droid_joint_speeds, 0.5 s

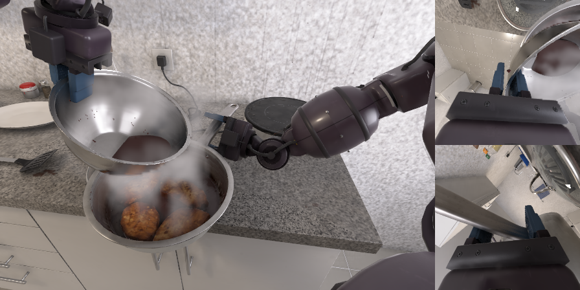R joints 69 92 -93 122 -71 -47 -81, 599 -326 1040, 89 45 7, -21 54 -82, 62. L joints 123 29 -83 82 -82 96 -153, 609 -80 1205, 23 21 -95, -74 -60 -31, 15. Torso joints 216. Camera 191 -53 1342, 65 -49 -58, -60 -80 0

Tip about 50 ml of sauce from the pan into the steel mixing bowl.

[0.00, 0.00, 0.00, 0.00, 0.00, 0.00, 0.00, 0.44, 0.14, -0.07, -0.10, 0.08, -0.16, 0.09, 0.12, 1.00, 0.000]
